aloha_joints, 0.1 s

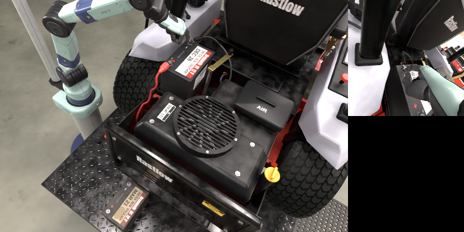R joints 11 15 32 47 8 86 -26, 508 156 1326, 0 -1 -100, 71 70 0, 0, tips 33 78 94, 34 111 121, 5 40 64, -10 38 59, -22 37 55. Camera 859 -480 1929, -23 50 -83, 84 54 9
[0.198, 0.264, 0.558, 0.827, 0.135, 1.506, -0.445, 0.00, 0.033, 0.078, 0.094, 0.034, 0.111, 0.121, 0.005, 0.040, 0.064, -0.010, 0.038, 0.059, -0.022, 0.037, 0.055]

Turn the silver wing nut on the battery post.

[0.164, 0.304, 0.556, 0.777, 0.106, 1.514, -0.433, 0.00, 0.033, 0.078, 0.094, 0.030, 0.110, 0.121, 0.005, 0.040, 0.064, -0.010, 0.038, 0.059, -0.021, 0.037, 0.055]
